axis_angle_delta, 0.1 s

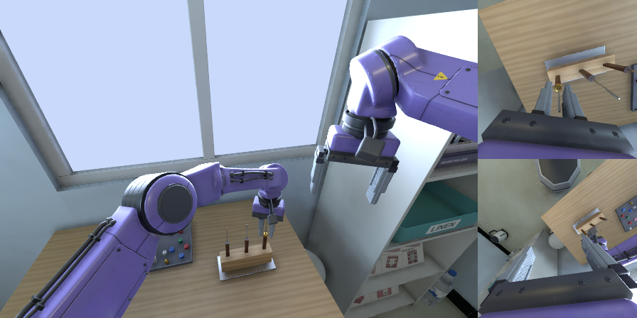R 478 -101 449, 0 0 -100, 0 100 0, 94. L 593 42 151, -9 -1 -100, -2 100 -1, 23. Base. Camera 138 22 698, 83 21 -51, 24 -97 0

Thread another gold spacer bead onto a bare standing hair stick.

right position: 0.0 0.0 0.0
left position: 0.6 0.0 0.9
base: 0.0 0.0 0.0
